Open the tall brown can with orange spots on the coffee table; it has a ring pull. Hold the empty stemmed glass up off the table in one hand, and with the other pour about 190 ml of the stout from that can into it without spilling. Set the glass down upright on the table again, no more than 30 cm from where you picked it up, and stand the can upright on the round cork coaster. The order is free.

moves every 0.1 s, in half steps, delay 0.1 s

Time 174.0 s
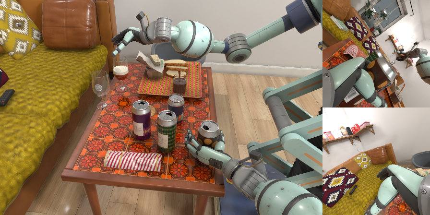C536 R459592469417555488486500599096t515488623i520606624m504606625r488607621e578593472 L539638400497500600600500503087t515504624i521402625m504402625r488401622e597602288

R504528501e491524495 L503498499e498526495
R502528501e492526493 Le498528493
R502532501e492530493 Le498532495
R503534499e492532493 Le499534496
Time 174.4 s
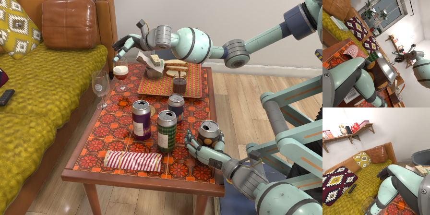C536 R459599469417555488486500599096t515488623i520606624m504606625r488607621e578598473 L539638400497500600600500503087t515504624i521402625m504402625r488401622e598607286

R503534499e492530493 L502498501e499532496
R503528499e492526493 Le498528499
R504520501e494518494 Le496522501
R504514501e494512494 Le495516502
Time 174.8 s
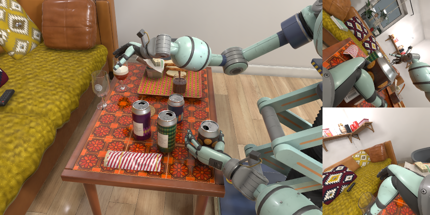C536 R459607469417555488486500599096t515488623i520606624m504606625r488607621e578606473 L539638400498500600600500502087t515504624i521402625m504402625r488401622e599614284

L502498501
R503502499
hold
hold
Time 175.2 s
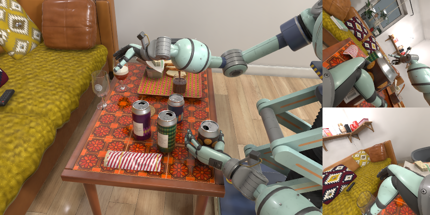C536 R459608469417555488486500599096t515488623i520606624m504606625r488607621e578609473 L539638400498500600600500502087t515504624i521402625m504402625r488401622e599615283

hold
hold
hold
hold
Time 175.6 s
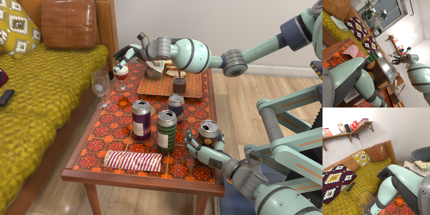C536 R459608469417555488486500599096t515488623i520606624m504606625r488607621e578609473 L539638400497500600600500503087t515504624i521402625m504402625r488401622e599615283

hold
hold
hold
hold
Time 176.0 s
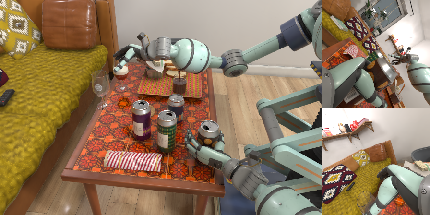C536 R459608469417555488486500599096t515488623i520606624m504606625r488607621e578609473 L539638400497500600600500503087t515504624i521402625m504402625r488401622e599615283

hold
hold
hold
hold
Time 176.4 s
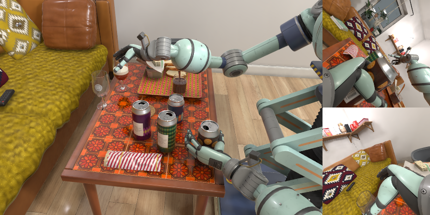C536 R459608469417555488486500599096t515488623i520606624m504606625r488607621e578609473 L539638400498500600600500502087t515504624i521402625m504402625r488401622e599615283

hold
hold
hold
hold
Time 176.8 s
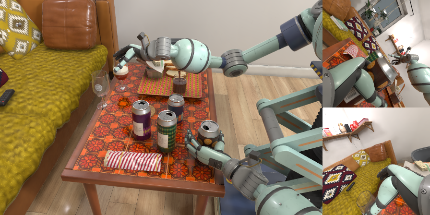C536 R459608469417555488486500599096t515488623i520606624m504606625r488607621e578609473 L539638400498500600600500502087t515504624i521402625m504402625r488401622e599615283

hold
hold
hold
hold
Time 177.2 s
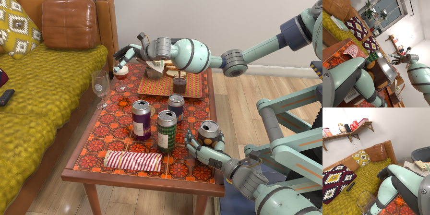C536 R459608469417555488486500599096t515488623i520606624m504606625r488607621e578609473 L539638400498500600600500502087t515504624i521402625m504402625r488401622e599615283

hold
hold
hold
hold
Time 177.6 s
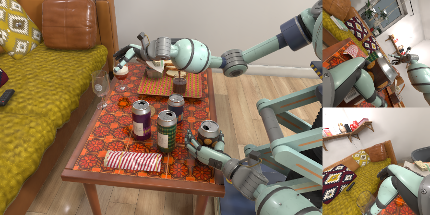C536 R459608469417555488486500599096t515488623i520606624m504606625r488607621e578609473 L539638400498500600600500502087t515504624i521402625m504402625r488401622e599615283

hold
hold
hold
hold
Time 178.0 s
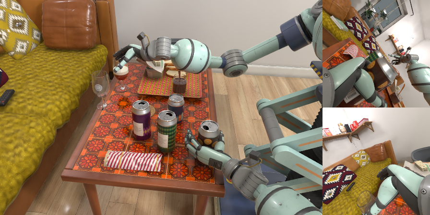C536 R459608469417555488486500599096t515488623i520606624m504606625r488607621e578609473 L539638400498500600600500502087t515504624i521402625m504402625r488401622e599615283

hold
hold
hold
hold
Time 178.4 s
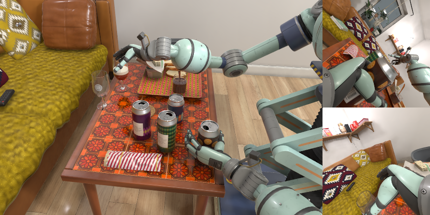C536 R459608469417555488486500599096t515488623i520606624m504606625r488607621e578609473 L539638400498500600600500502087t515504624i521402625m504402625r488401622e599615283

hold
hold
hold
hold
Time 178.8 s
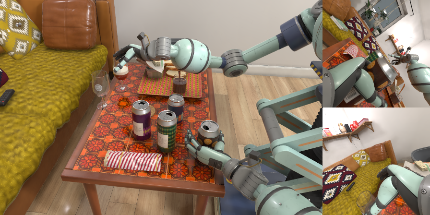C536 R459608469417555488486500599096t515488623i520606624m504606625r488607621e578609473 L539638400498500600600500502087t515504624i521402625m504402625r488401622e599615283

hold
hold
hold
hold
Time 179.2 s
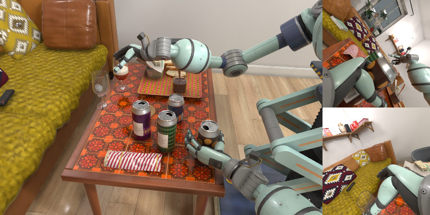C536 R459608469417555488486500599096t515488623i520606624m504606625r488607621e578609473 L539638400498500600600500502087t515504624i521402625m504402625r488401622e599615283

hold
hold
hold
hold
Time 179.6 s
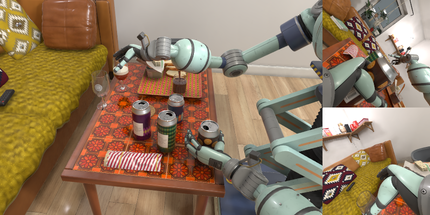C536 R459608469417555488486500599096t515488623i520606624m504606625r488607621e578609473 L539638400498500600600500502087t515504624i521402625m504402625r488401622e599615283

hold
hold
hold
hold
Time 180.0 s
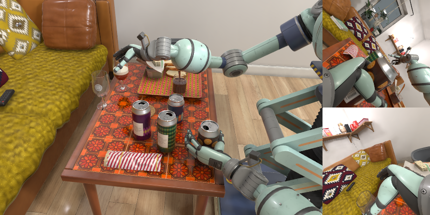C536 R459608469417555488486500599096t515488623i520606624m504606625r488607621e578609473 L539638400498500600600500502087t515504624i521402625m504402625r488401622e599615283

hold
hold
hold
hold
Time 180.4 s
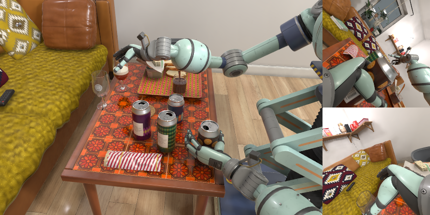C536 R459608469417555488486500599096t515488623i520606624m504606625r488607621e578609473 L539638400498500600600500502087t515504624i521402625m504402625r488401622e599615283

hold
hold
hold
hold
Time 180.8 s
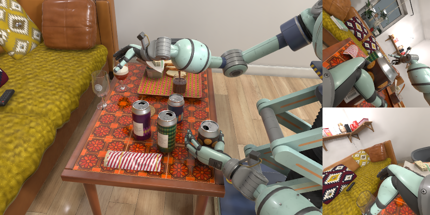C536 R459608469417555488486500599096t515488623i520606624m504606625r488607621e578609473 L539638400498500600600500502087t515504624i521402625m504402625r488401622e599615283

hold
hold
hold
hold
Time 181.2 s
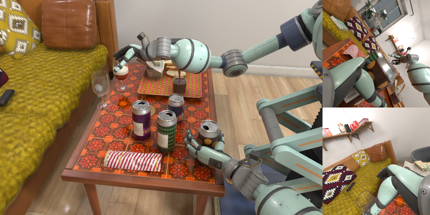C536 R459608469417555488486500599096t515488623i520606624m504606625r488607621e578609473 L539638400498500600600500502087t515504624i521402625m504402625r488401622e599615283

hold
hold
hold
hold
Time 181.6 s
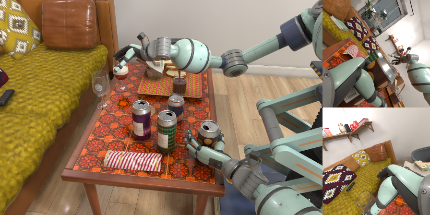C536 R459608469417555488486500599096t515488623i520606624m504606625r488607621e578609473 L539638400498500600600500502087t515504624i521402625m504402625r488401622e599615283

hold
hold
hold
hold
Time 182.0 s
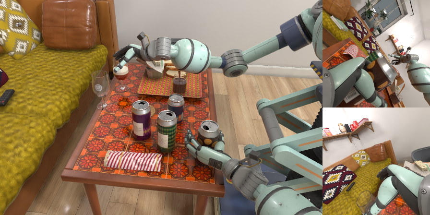C536 R459608469417555488486500599096t515488623i520606624m504606625r488607621e578609473 L539638400498500600600500502087t515504624i521402625m504402625r488401622e599615283

hold
hold
hold
hold
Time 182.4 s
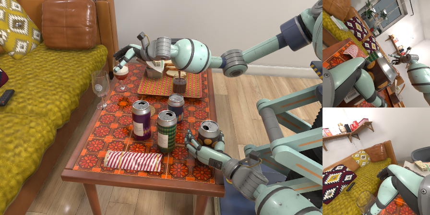C536 R459608469417555488486500599096t515488623i520606624m504606625r488607621e578609473 L539638400498500600600500503087t515504624i521402625m504402625r488401622e599615283

hold
hold
hold
hold
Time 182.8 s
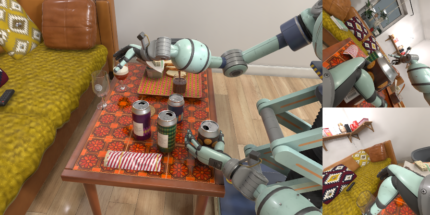C536 R459608469417555488486500599096t515488623i520606624m504606625r488607621e578609473 L539638400497500600600500503087t515504624i521402625m504402625r488401622e599615283

hold
hold
R496508499 L500498500t500498500i500501500m500501500r500501500
R490520499 L498498499t500495500i500504500m500505500r500505500
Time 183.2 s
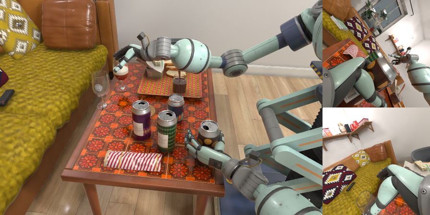C536 R459609469417555488486500599096t515488623i520606624m504606625r488607621e578609473 L539638400498500600600500503087t515504624i521402625m504402625r488401622e599615283

R480536497 Lt500494500i500505500
R472552496 Lt500499500i500504500m500505500r500505500
R466560495501500503500 Li500504500m500505500r500505500
R466562495t500502501i501498501m500498500r500498500 Li500504500m500505500r500505500
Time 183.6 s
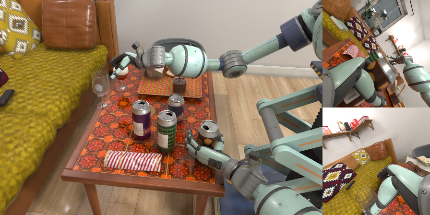C536 R453618468417555488486500599096t515488623i520606624m504606625r488607621e577608470 L539638400497500600600500503078t515500624i521407625m504407625r488407622e599615283

R468556495t500501501i501499501m500499500r500499500 Li500504500m500505500r500505500
R472544495t500502501i500498501m500498500r500498500 Li500504500m500505500r500505500
R479532495 Li500505500m500505500r500505500
R484520499m500498500r500498500 Lm500505500r500505500
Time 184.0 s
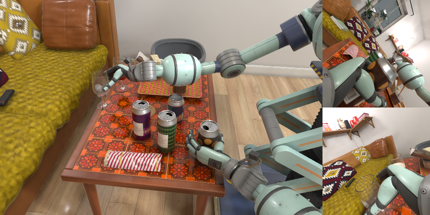C536 R445631466417554488485500599096t515490624i521604625m504604625r488605621e571602461 L539638400497500600600500503072t515501624i521413625m504415625r488414622e599615283

R489510500m500499500 Li500505500m500505500r500505500
R498504499 Li500505500m500505500r500505500
R504500499 Li500505500m500505500r500505500
Li500505500m500505500r500505500
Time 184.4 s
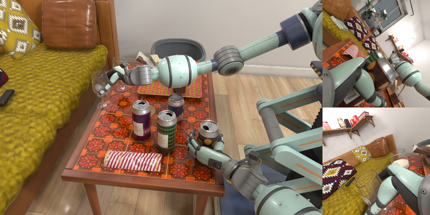C536 R442634466417554488485500599096t515490624i521603625m504603625r488603621e568599459 L539638400497500600600500503067t515501624i521419625m504420625r488420622e599615283

Li500505500m500505500r500505500
Li500505500m500505500r500505500
Li500505500m500505500r500505500
Li501505500m500505500r500505500
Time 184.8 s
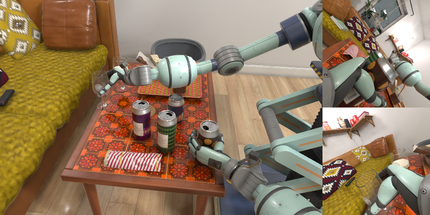C536 R442634466417554488485500599096t515490624i521603625m504603625r488603621e568599458 L539638400497500600600500503060t515501624i520425625m504427625r488427622e599615283

R506494500 Li501505500m500505500r500505500
Li500505500m500505500r500505500
Li500502500m500505500r500505500
L502498501i500499500m500505500r500505500
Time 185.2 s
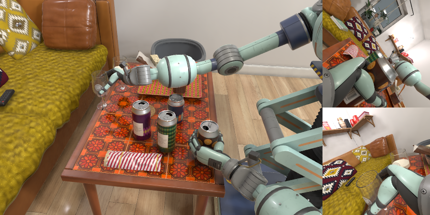C536 R442633466417554488485500599096t515490624i521603625m504603625r488603621e568598458 L538638400498500600600500502054t515501624i521431626m504433625r488433622e599615283

Lm500505500r500505500
Lm500505500r500505500
Rt500506501i500495501m500497500r500496500 Lm500505500r500505500
Rt500507501i500494501m500495500r500495500 Lm500505500r500505500
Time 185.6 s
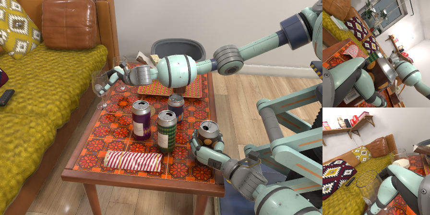C536 R442634466417554488485500599096t515490624i521603625m504603625r488603621e568598458 L538638400498500600600500502052t515501624i521429626m504439625r488438622e599615283

Rt500506500i500495500m500495500r500495500 Lm500505500r499500500
Rt500504500i500497500m500495500r500495500 Lm500505500
Rt500504500i500497500m500495500r500495500 Lm500505500r500498500
Rt500505500i500496500m500495500r500495500 Lm500505500
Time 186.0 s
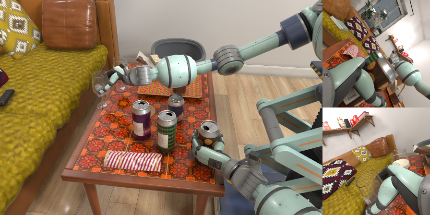C536 R442634466417554488485500599083t515498624i521596626m504597625r488596621e568598458 L539638400497500600600500503050t515502624i521429626m504445626r487439622e599615283

Rt500505500m500495500r500494500 Lt500492501i500504499m500501499r500501500
Rt500504500i500497500m500495500r500494500 Lt501485501i500508499m500502498r500502499
Rt500504500i500497500m500495500r500495500 Lt501479500i499510498m500503497r500503499
Rt500504500i500497500m500495500r500495500 Lt500485500m500505497
